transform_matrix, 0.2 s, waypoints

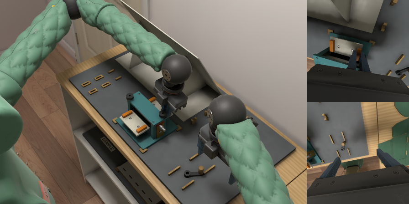R 573 -242 171, 0 0 -100, 4 -100 0, 109. L 618 50 88, -6 14 -99, 5 -99 -14, 10. Camera 109 -620 1033, 39 56 -73, 82 -57 -1
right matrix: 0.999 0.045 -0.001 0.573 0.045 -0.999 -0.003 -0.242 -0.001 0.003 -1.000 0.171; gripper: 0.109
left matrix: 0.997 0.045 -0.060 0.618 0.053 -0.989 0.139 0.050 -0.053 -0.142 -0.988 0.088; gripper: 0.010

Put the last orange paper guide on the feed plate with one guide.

right matrix: 0.999 0.044 0.003 0.573 0.044 -0.999 -0.002 -0.242 0.003 0.002 -1.000 0.171
left matrix: 0.997 0.047 -0.058 0.619 0.054 -0.990 0.133 0.051 -0.051 -0.135 -0.989 0.085; gripper: 0.000
